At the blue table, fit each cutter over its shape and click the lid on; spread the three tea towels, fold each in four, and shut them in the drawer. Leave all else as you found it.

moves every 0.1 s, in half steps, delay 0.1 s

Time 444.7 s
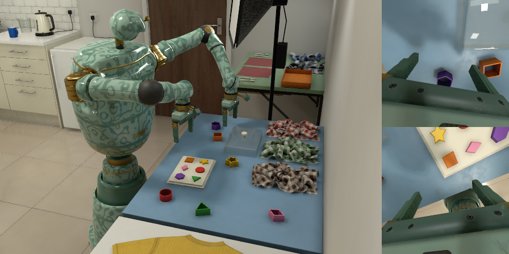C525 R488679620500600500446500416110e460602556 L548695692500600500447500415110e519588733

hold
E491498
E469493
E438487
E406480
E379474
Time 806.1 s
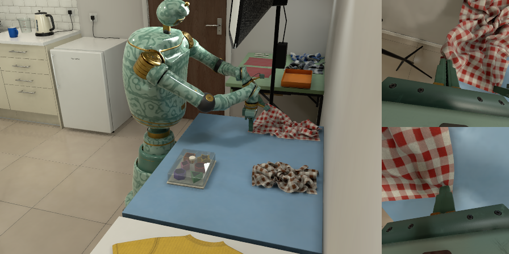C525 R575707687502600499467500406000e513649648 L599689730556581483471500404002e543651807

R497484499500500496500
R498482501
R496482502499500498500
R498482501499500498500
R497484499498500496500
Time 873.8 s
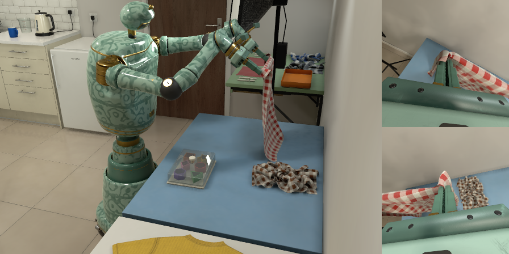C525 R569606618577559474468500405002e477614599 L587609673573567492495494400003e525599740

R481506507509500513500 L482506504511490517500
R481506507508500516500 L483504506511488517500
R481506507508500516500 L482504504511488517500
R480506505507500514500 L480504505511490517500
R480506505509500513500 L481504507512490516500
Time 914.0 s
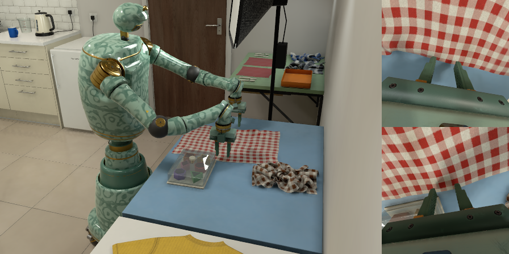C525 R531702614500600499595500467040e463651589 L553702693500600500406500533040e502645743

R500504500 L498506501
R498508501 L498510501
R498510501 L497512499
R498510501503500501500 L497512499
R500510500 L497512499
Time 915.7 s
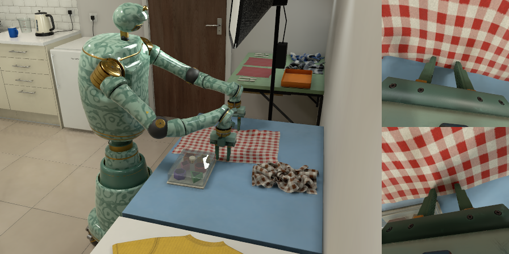C525 R531707614500600500595501467040e463652590 L553708692500600500406500533040e501647742

R501506502
R500506500500500500495 L500508500502500499495
hold
hold
L500506500
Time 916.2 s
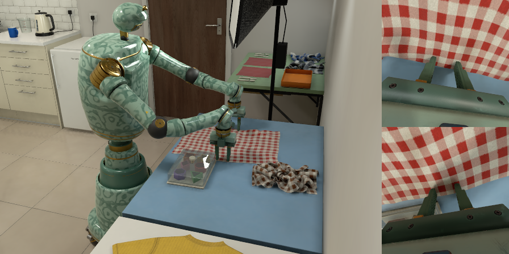C525 R531707614500600500595500467040e463652590 L553708692500600501406500533040e501647742

hold
hold
R500506500500500500495 L500508500500500500495
hold
L500506500500500500497
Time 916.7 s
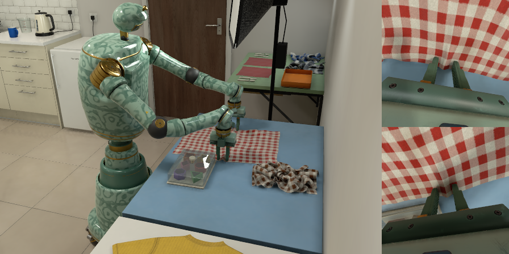C525 R531707614500600500595500467030e463652590 L553708692500600501406500533030e501647741

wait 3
L498508501
hold
L500508500500498500503
hold
hold
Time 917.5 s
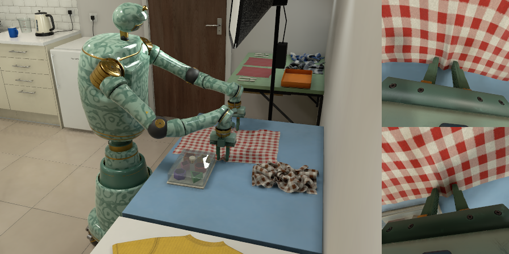C525 R531707614500600500595500467030e463652590 L553708692500600501405500533030e501647741

L498506501499500498497
hold
L501508502
hold
hold
L498508501500500500500
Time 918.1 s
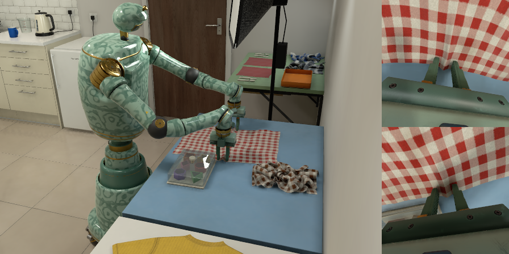C525 R531707614500600500595500467030e463652590 L553708692500600500406500533027e501647742

L498508501500500500503
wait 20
R498508501
hold
R500506500
L501508502500500500497
L501508502500500500490
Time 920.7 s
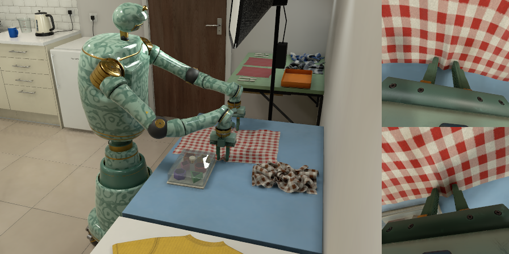C525 R531707614500600500595500467030e463652590 L553708692500600500406500533029e501647742

hold
L501506502500500500509
hold
hold
hold
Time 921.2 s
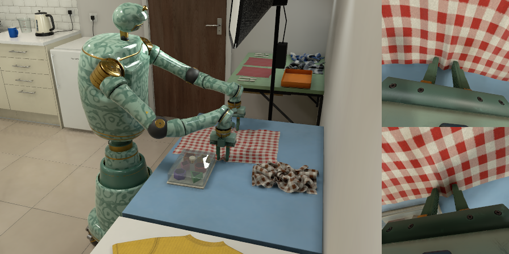C525 R531707614500600500595500467030e463652590 L553708692500600500406500533029e501647742

L498508501
hold
R498508501500500500494 L500508500500500500495
hold
R500506500
hold
R500506500501500502495 L499508503500500500495
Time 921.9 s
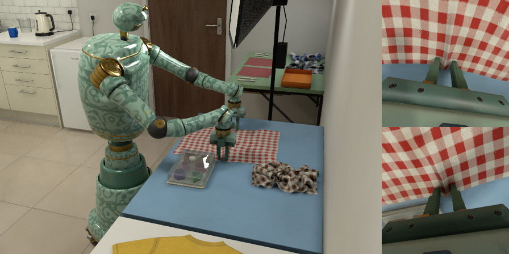C525 R531707614500600500595500468024e463653590 L553708692500600500406500533024e501647741

hold
hold
hold
hold
R499508498
hold
hold
R499506498
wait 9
R499508498
hold
hold
R499506498
hold
hold
hold
hold
hold
hold
hold
hold
R499508498
hold
hold
R499506498
hold
hold
hold
hold
hold
hold
hold
hold
R499508498
hold
hold
R499506498
hold
hold
hold
hold
R499508498498500501495 L501508502500500500494
hold
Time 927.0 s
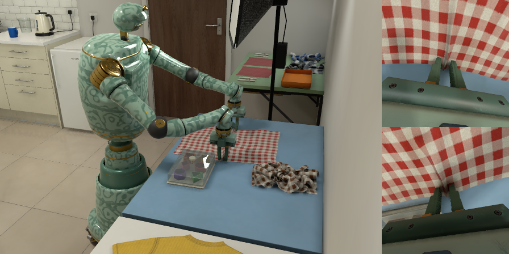C525 R531707614500600501595500468019e463652590 L553708692500600500406500533019e501647742

R498506501500502500497
hold
R497506499500500500497 L499508503500500500496
hold
R499508498501500502503 L501506502502500499497
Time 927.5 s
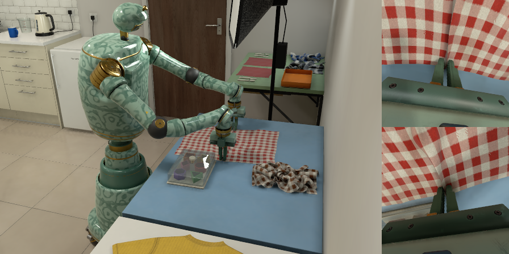C525 R531707614500600500594500467007e463653590 L553708692500600500406500533009e501647742

hold
R498508501500500500497 L498508501500500500506
hold
hold
R499508498499500503506
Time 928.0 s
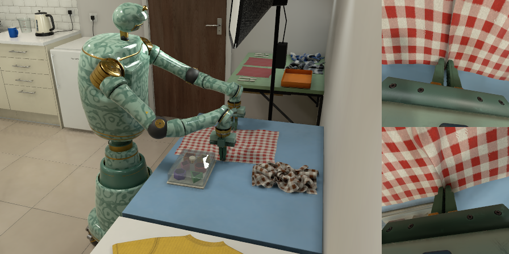C525 R531707614501600501595500467003e463653590 L553708692500600500406500533008e501647742

hold
hold
hold
hold
R497506499500500500495 L499506503500500500495
hold
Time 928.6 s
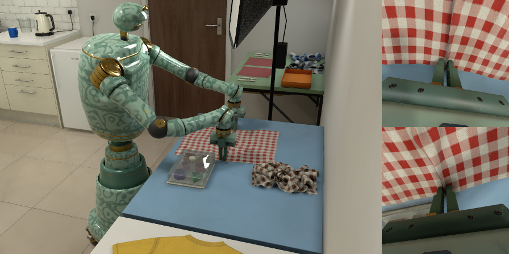C525 R531707614500600500595500468005e463652591 L553708692500600500406500533007e501647742

R499504498 L500504500
hold
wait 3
R498498501 L501498502
R498490501499500498500 L501490502
R501474502499500496500 L501474502499500498500
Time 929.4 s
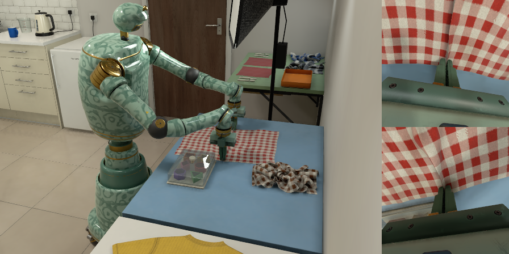C525 R531707614500600500595500468002e463652590 L553707692500600500406500533003e501647742

R499462503499502496500 L501460502498498494500
R499452504498502494500 L501452504498498494500
R499446504498500494500 L504448505498500494500
R500444506497500491500 L505444502497500491500
R503444508495500487500 L506442504495500487500
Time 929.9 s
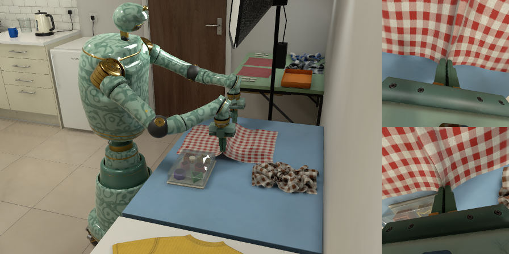C525 R531695615505600499594494467002e463650587 L554695693506600498406506533003e502644747

R502442506494500483500 L505444507494500483500
R503444508494500483500 L505444507494500483500
R503444508494500483500 L506444506494500483500
R503444508494500483500 L506444504494500483500
R502444506493500481500 L506442504493500481500
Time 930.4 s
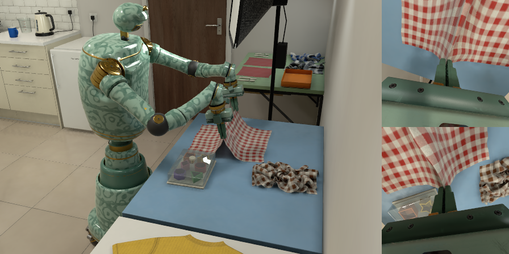C525 R532679617521597493592478468002e463645582 L556680694521597493408522532003e503640755

R504442505493500481500e502488493 L506442506493500481500
R504442505493500481500e505488496 L506442504493500481500
R503444508493500481500 L506442504495500481500
R504444505493500481500 L506442504495500481500
R504442505493500481500 L507442502493500481500
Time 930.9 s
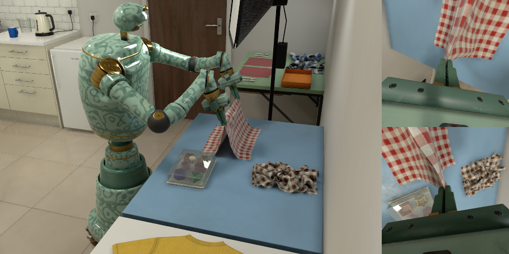C525 R534663619538591487586460470002e464641580 L558664696538591487414541530003e503636762

R503440503493500481500 L508442504493500481500
R503442503493500481500 L506442504493500481500
R501442502493500481500 L505440502493500481500
R501442502493500481500e506484498 L503442501493500481500
R501450502495500485500e506486500 L502452499495500485500
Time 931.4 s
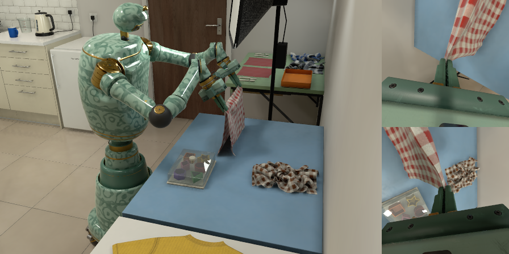C525 R535647619554582481578443473002e466634578 L560648696554582482422557527003e503632766

R501462502496500489500e506486500 L502462499496500489500
R502474499497500492500e504490499 L501474502497500492500
R500484500498500494500 L500484500498500494500
R498492501 L500492500
hold
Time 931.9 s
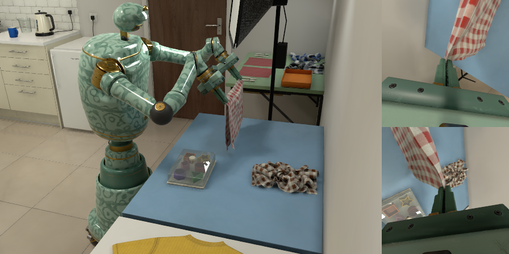C525 R535639620560577479572436475002e467631578 L560640696561577479427564525003e504630767

hold
hold
hold
hold
hold
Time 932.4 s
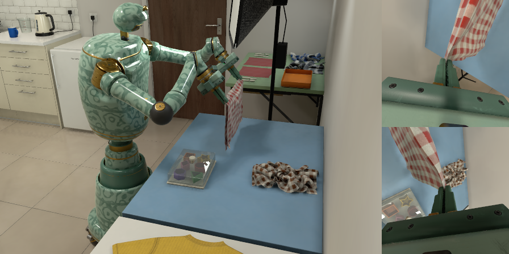C525 R535639620560577479573436475002e467631578 L560640696561577479427564525003e504630767

hold
hold
hold
hold
hold
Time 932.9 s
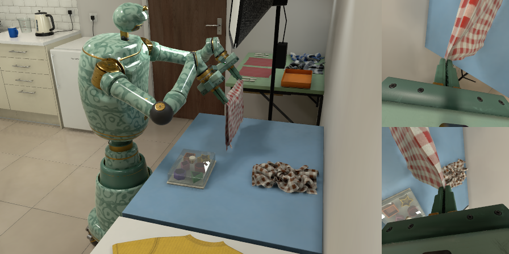C525 R535639620560577479573436475002e467631578 L560640696561577479427564525003e504630767

hold
hold
hold
hold
hold
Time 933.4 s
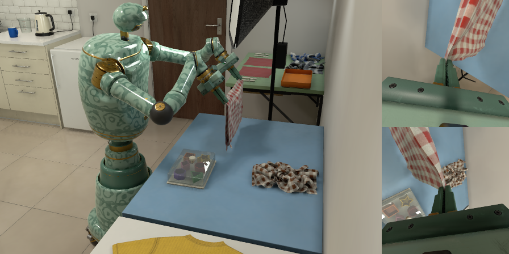C525 R535639620560577479573436475002e467631578 L560640696561577479427564525003e504630767

hold
hold
hold
hold
hold
hold
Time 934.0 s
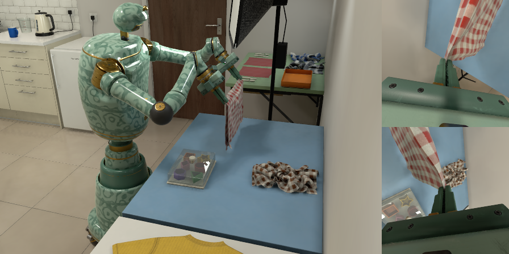C525 R535639620560577479573436475002e467631578 L560640696561577479427564525003e504630767

hold
hold
R500502500 L500504500
R502510499503500501500 L502510499501500502500
R503522497503500503500 L503520501501500504500
R501530497502500506500 L503530501502500506500
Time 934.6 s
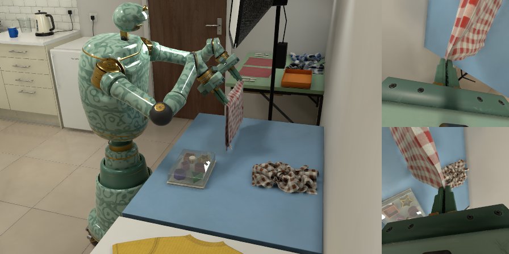C525 R535641620560578480573437474002e467632578 L561642696560578479427563525003e503631767

R492536501503500509500 L493538505503500509500
R481540507504500511500 L482540509504500511500
R469536509503500509500 L470536511503500509500
R462530512503500508500 L462530514503500508500
R458526513503498508500e489510493 L458528513503502508500
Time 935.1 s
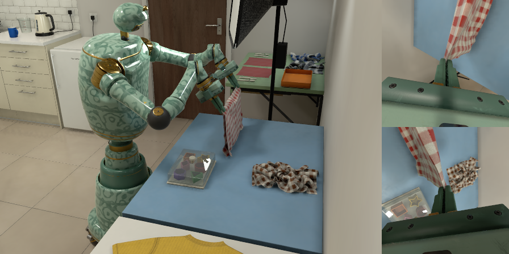C525 R531651621553583482578444472002e465636577 L557652698553583482422556527003e502634769

R459528515501500508500e490510495 L460528512503500509500
R460530514501500508500e490508495 L462528514503500509500e486512516
R462530512503500508500e489508493 L462530514503500508500
R462532512503500508500e489512493 L462532514502500506500
R464532513503500508500 L464532511502500506500
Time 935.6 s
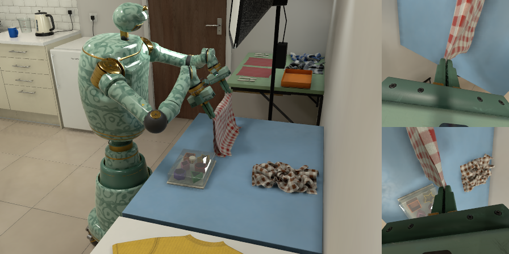C525 R520659624547587484582450471002e461639575 L546660702547587484418550529003e498637774

R464532513503500508500 L464532513502500506500
R464534511502500506500 L464534513503500508500
R464534511502500506500 L464536513503500508500
R466534512502500506500 L465534510502500506500
R466534512502500506500 L465534510501500504500
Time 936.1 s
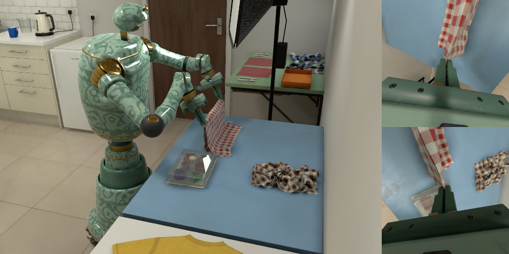C525 R510669628542589486584455470002e458643574 L536670705542590486415544529003e494640779

R465534510 L466534512501500504500
R465532510501500504500e482526502 L466534512502500506500
R466532512502500506500 L466534512
R466534512 L465534510501500504500
R466536512501500504500 L465534510501500504500
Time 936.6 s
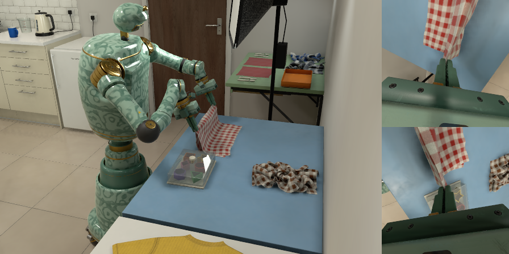C525 R501678631539591487586459470002e453648574 L527679709539591487414541530003e488643784

R466534512501500504500 L466534512501500504500
R465534510501500504500 L466534512501500504500
R465534510501500504500 L467534510501500504500
R466534512501500504500 L468534512501500504500
R466534512501500504500 L466536512501500504500
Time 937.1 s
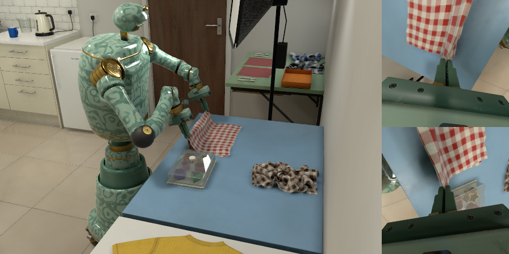C525 R492688634536593488587462469002e448654575 L518689712536593488413538530003e483647787

R466534512 L466536512
R467534510501500502500 L467534510501500504500
R465534510501500504500 L467534510
R465534510501500504500 L465534510
R468534512 L466532512499500503500
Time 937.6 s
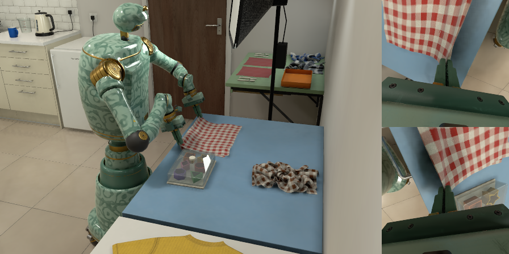C525 R483698637533594489588465469002e442660576 L509699715533594489412535531003e477649791

R472528510501500502500 L472528510
R477520508 L479522507501500502500
R485514505 L485514505
R491508503 L491508503
hold
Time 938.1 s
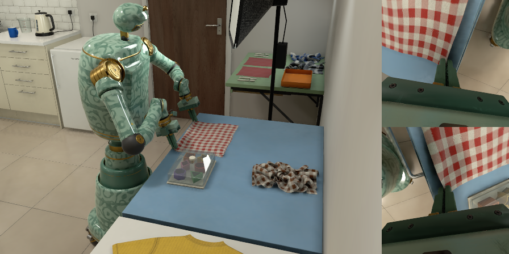C525 R477704640533594489589466469002e437663577 L503705717532594489411534531003e472651794

L498500501
hold
hold
R499500498500500500510 L500500500500500500510
R499500496498500501514 L501500502500500500514
R496500495 L501500504
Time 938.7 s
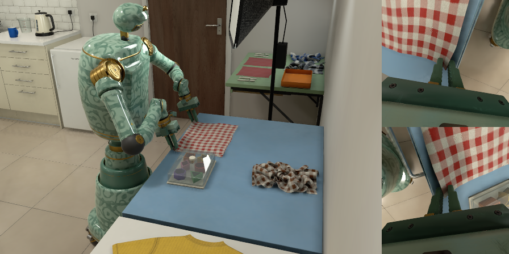C525 R477704639533594489589466469017e437664577 L502705717532594489411534531017e471651794

R495500493 L501498508
R495500485 L504498516
R493498479 L507498521
R491494476 L509496524
R491492476 L507494525
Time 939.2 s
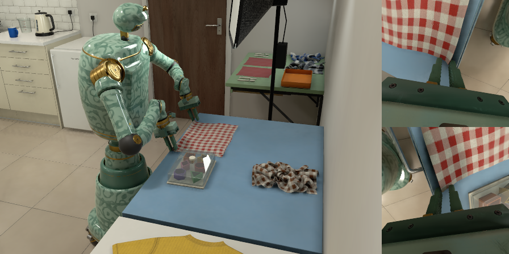C525 R475704636532594488589466469016e435662575 L504705721532594489411534531017e470648797

R493486481 L505486519
R495478487500500500504 L503476514500500500504
R497466492499500498500 L503464508
R499458498499500496508 L501454502500500500506
R501458502498500494500 L497450497
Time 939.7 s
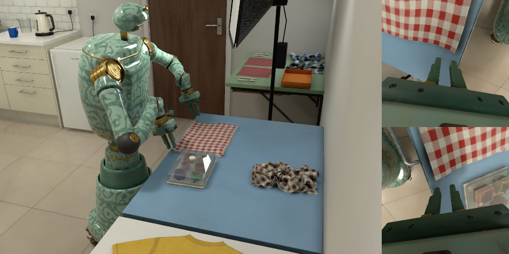C525 R474698632533594488588465469028e434659570 L505699725532594489411534531027e470642801

R503472503 L497452492
L498470494
hold
hold
hold
B499502501
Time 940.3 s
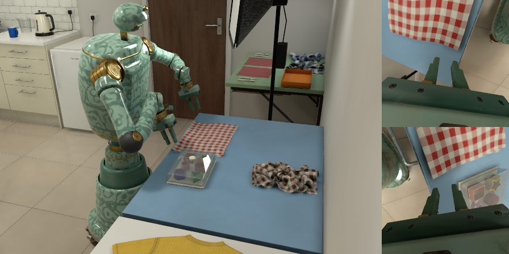C525 R474693632535593488588463470028e437658571 L505691724532594489411534531027e472640801

B495507503
B490515505
B486522507
B482529510
B479533512
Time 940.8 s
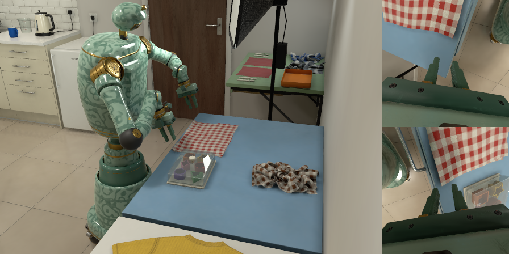C525 R473693640535593488588463471028e436658578 L501691732532594489411534530027e468640808

B477536513
B476537513
B476537513
B477535512
B480531511
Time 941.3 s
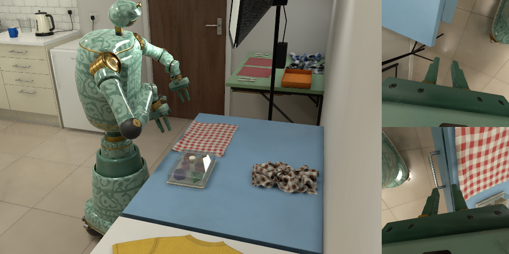C525 R466693667536593490589463476028e432658601 L490691761533594491409534525027e454640833

B484525509
R499500498 B488519507
B493511504
hold
hold
